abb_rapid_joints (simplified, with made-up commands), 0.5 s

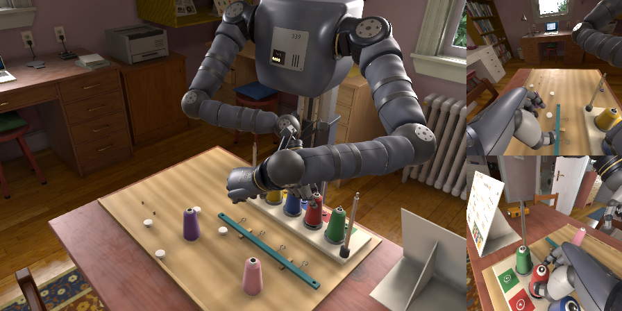R joints 50 0 -100 102 10 -62 102, 304 239 118, -19 46 -87, 92 40 1, 20, tips 16 21 125, 16 68 125, 7 45 63, -10 43 56, -22 42 51. L joints 51 42 -54 84 106 -78 -30, 485 146 206, -46 -18 -87, -36 93 -1, 33, tips 15 -14 124, 15 -79 126, 7 -43 74, -10 -40 66, -21 -39 60. Torso joints 764. Base. Camera 1048 582 746, -65 -56 -52, -65 76 -1
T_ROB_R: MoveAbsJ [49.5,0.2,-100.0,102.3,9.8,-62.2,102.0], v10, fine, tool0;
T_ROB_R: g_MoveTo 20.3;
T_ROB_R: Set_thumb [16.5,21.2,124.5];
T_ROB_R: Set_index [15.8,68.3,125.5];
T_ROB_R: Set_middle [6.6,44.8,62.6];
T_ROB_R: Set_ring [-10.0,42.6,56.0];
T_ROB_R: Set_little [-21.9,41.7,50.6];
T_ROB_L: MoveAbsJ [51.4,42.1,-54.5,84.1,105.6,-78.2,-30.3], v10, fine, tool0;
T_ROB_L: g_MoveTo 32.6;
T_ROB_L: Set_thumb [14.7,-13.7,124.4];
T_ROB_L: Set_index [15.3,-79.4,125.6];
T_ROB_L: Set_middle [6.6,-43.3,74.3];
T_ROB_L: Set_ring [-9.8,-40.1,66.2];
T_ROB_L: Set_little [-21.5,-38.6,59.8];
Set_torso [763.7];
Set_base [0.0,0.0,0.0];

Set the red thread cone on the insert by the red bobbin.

T_ROB_R: MoveAbsJ [48.9,0.3,-100.3,101.6,9.1,-61.4,102.0], v20, fine, tool0;
T_ROB_R: g_MoveTo 28.1;
T_ROB_R: Set_thumb [17.1,15.5,124.6];
T_ROB_R: Set_index [16.4,74.5,125.6];
T_ROB_R: Set_middle [6.6,44.8,62.5];
T_ROB_R: Set_ring [-10.5,42.0,56.6];
T_ROB_R: Set_little [-21.4,41.3,50.8];
T_ROB_L: Set_thumb [14.8,-13.6,124.4];
T_ROB_L: Set_index [15.3,-79.6,125.6];
T_ROB_L: Set_middle [6.6,-43.3,74.4];
T_ROB_L: Set_ring [-9.9,-40.1,66.0];
T_ROB_L: Set_little [-21.0,-39.2,59.4];
Set_base [0.1,0.0,0.0];
